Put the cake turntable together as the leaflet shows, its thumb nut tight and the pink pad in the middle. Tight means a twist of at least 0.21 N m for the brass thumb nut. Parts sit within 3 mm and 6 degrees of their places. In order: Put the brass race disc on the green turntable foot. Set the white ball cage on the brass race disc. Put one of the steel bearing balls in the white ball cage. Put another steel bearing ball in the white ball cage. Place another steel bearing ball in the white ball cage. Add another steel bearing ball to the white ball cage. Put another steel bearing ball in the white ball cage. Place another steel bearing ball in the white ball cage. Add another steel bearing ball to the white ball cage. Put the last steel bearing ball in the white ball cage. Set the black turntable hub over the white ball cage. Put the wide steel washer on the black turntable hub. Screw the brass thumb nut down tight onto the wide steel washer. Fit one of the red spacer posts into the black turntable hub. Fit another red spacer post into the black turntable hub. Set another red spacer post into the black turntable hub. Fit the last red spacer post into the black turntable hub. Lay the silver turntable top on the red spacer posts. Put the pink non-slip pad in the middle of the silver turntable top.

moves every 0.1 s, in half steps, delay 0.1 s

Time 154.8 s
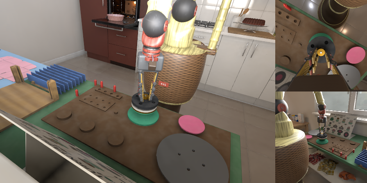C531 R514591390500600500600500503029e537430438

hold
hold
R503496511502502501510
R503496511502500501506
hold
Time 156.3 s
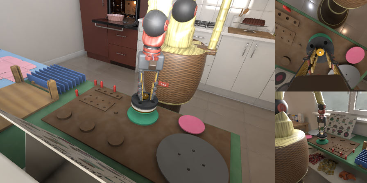C531 R514588391500600500600500503035e539427442

R452478563502474501500
R429506585502462501500
R417524598501456498500
R418530601500454500500
R421534600502456501500
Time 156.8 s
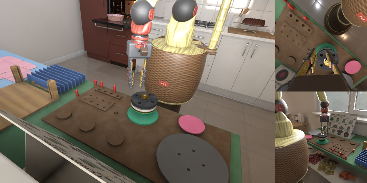C531 R499586409501600499595499531035e530426452

R425538601503456504500
R429540593501460503500
R437540582501464503500
R451536565504472502500
R464530546504478502500
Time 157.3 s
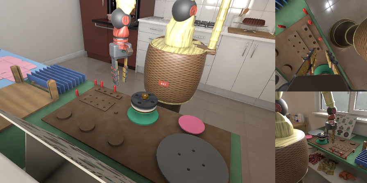C531 R481596432501600499579500561035e515432458

R477524531501486503500
R487518520501490503500
R494514511
R497508505
R501504503
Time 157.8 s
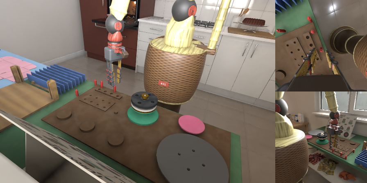C531 R476602438501600499573500569035e510436458

hold
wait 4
R503496499
hold
hold
hold
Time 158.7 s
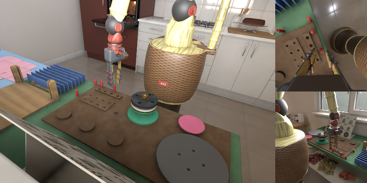C531 R476603438500600500573500569035e510436458

R504500502500500500490
R504506502
R504520502
R502530501
R502530501
R500520500
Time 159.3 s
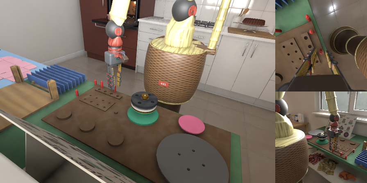C531 R476609438501600500573499569026e507440456

R504512502
R504506502
R502502501
hold
hold
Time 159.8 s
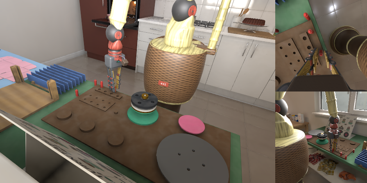C531 R476611438501600500573500569025e505442455

hold
R502496501500500500482
hold
hold
hold
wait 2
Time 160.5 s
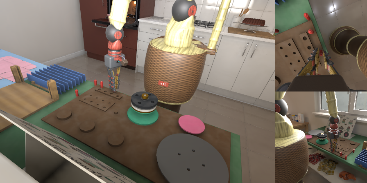C531 R476611438501600500573500569012e505442455

hold
hold
R504490500500500500495
R506478497
R514460483
R530442462
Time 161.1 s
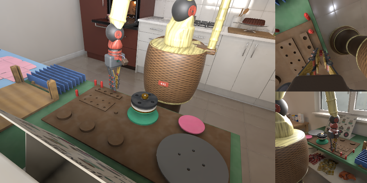C531 R477607436501600500573500569012e508439456

R547432439
R559432420
R566438411
R569444406
R569452406
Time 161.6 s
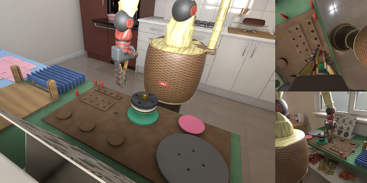C531 R490593419500600501573500569012e525429451

R566460411
R557472424
R543484441
R528496461
R518502476
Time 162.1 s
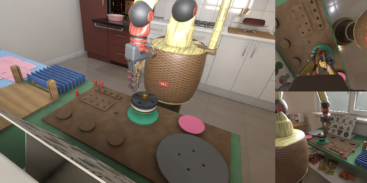C531 R504586400500600501573500569012e534427445

R512506486
R507506492
R503504499
hold
R499498502
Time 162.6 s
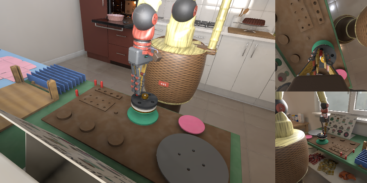C531 R506587397500600500573499569012e534428443

hold
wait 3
R498498504
hold
hold
hold
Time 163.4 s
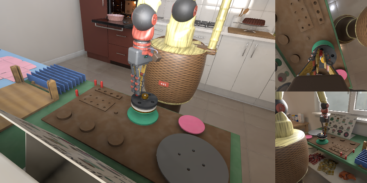C531 R506588397500600500573499569012e534428443

R500496509
R498496512
hold
hold
hold
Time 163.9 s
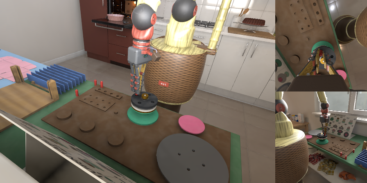C531 R505587398501600500573500569012e534428444

R501500503
R500502504
R500508504
R501512503
R501512503
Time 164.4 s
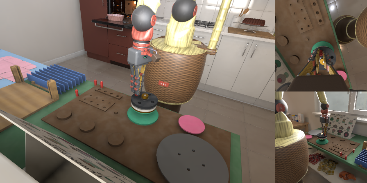C531 R505590398501600500573499569012e533429443

R499506502
R499502502
hold
hold
R501498503500500500510
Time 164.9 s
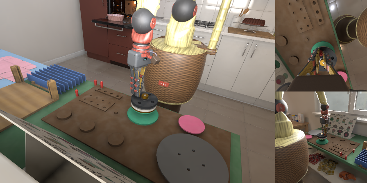C531 R505591398500600500573500569012e533430442

R501498503500500500509
hold
hold
hold
hold
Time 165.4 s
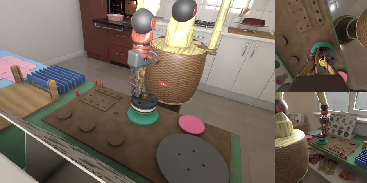C531 R505591398500600500573500569021e533430442

hold
hold
R499490502
R499474502
R499446502
R501416503
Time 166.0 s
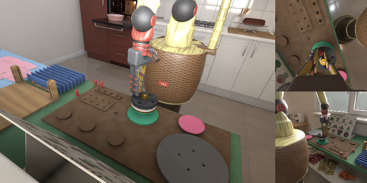C531 R505586398500600500573500569021e535427445

R485418519500494500500
R459454546500482500500
R431496574501472498500
R412524587501468498500
R407536593502466501500
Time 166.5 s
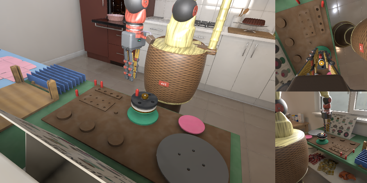C531 R491578413502600499558500581021e533422456

R409544596502466501500
R412546596502464501500
R413548594501464503500
R415552590501466503500
R419552586503468504500
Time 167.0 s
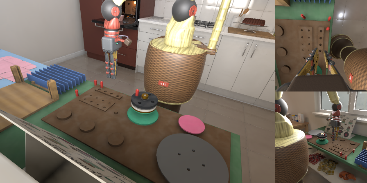C531 R471590433502600499534500594021e515429461

R431550574504472502500
R448542558504478502500
R465532540501486503500
R480524525501490503500
R488518514
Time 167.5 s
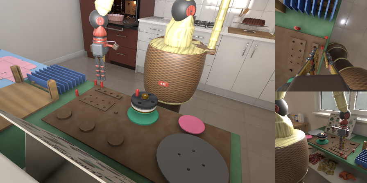C531 R458600446502600500517500599021e502438465

R493514508
R498508504
hold
hold
R504496502
hold
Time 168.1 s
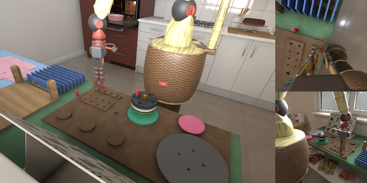C531 R457603447502600500516499599021e500439465

R502496501500498500500
R502498501500498500505
R502500501
R502506501499500502500
R503518499
R504530500
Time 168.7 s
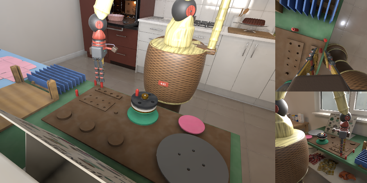C531 R457604447501600500516500599026e499441465

R502530501
R502522501
R502512501
R504506502
R502500501
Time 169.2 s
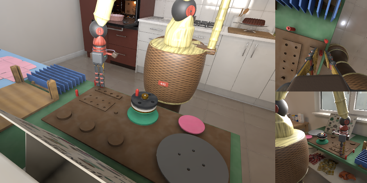C531 R457610447501600500516500599026e496445463

hold
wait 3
R503496499
R504496500
hold
hold
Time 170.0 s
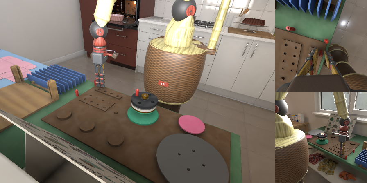C531 R457611447501600500515500599026e496445463

hold
R502496501500500500482
hold
hold
hold
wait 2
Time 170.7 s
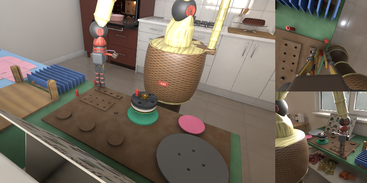C531 R457611447501600500515500599012e496445463

hold
hold
R505490498500500500495
R510476494
R524458481
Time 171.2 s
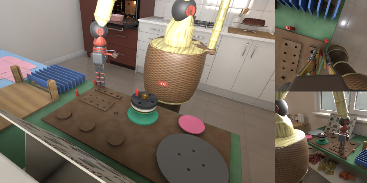C531 R458609447501600500515500599012e497444463

R544440460
R564428441
R580426427
R588430421
R593436416
